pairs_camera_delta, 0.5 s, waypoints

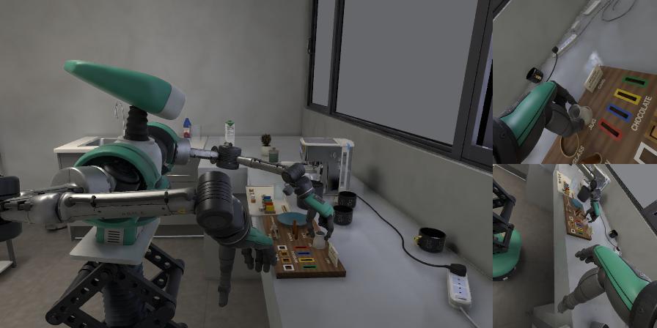R -12 213 584, -1 97 25, 45 -22 87, 96, tips 15 -12 123, 21 106 124, 4 106 125, -13 107 122, -28 104 102. L 241 234 1043, 0 97 25, -89 -12 44, 17, tips 15 -23 124, 15 -66 125, 7 -45 63, -10 -42 56, -22 -42 50. Base. Camera 1395, 1 -97 -25

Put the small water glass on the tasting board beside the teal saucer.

R: position x=-1 y=-1 z=+0 rotation rx=-0.2 ry=-0.1 rz=-0.2 thumb thumb_x=+0 thumb_y=+0 thumb_z=+0 index index_x=+0 index_y=+0 index_z=+0 ring ring_x=+0 ring_y=+0 ring_z=+0 | L: position x=+0 y=-18 z=-3 rotation rx=+0.3 ry=-0.1 rz=+0.3 grip=+28 thumb thumb_x=+0 thumb_y=+20 thumb_z=+0 index index_x=+0 index_y=-22 index_z=+0 middle middle_x=-1 middle_y=+0 middle_z=+8 ring ring_x=+0 ring_y=+1 ring_z=+8 little little_x=+0 little_y=+2 little_z=+4 | base forward=-1 left=+1 turn_left=+0.0
